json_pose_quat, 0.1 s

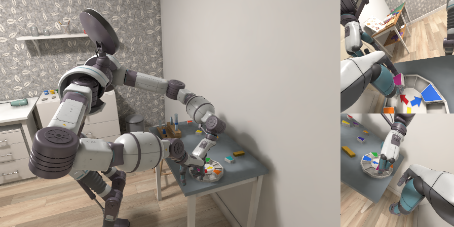R 566 -390 104, 0 0 -100, 94 35 0, 46, tips 21 12 153, 22 103 155, 9 55 93. L 620 -251 63, 0 -1 -100, 69 72 0, 21, tips 22 -29 153, 23 -85 155, 9 -55 79. Base. Camera 440 -1241 828, 3 92 -40, 100 -4 -3
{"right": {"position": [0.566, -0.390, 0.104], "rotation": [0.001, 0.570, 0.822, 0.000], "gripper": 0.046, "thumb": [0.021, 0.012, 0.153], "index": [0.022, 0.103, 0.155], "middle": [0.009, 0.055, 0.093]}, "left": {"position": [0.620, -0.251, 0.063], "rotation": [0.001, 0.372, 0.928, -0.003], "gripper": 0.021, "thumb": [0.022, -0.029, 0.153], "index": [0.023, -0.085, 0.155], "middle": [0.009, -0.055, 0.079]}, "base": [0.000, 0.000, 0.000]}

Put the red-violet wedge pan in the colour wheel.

{"right": {"middle": [0.009, 0.054, 0.092]}, "left": {"position": [0.620, -0.253, 0.060], "rotation": [0.001, 0.368, 0.930, -0.003], "gripper": 0.006, "thumb": [0.023, -0.046, 0.150], "index": [0.026, -0.068, 0.151], "middle": [0.009, -0.055, 0.078]}}
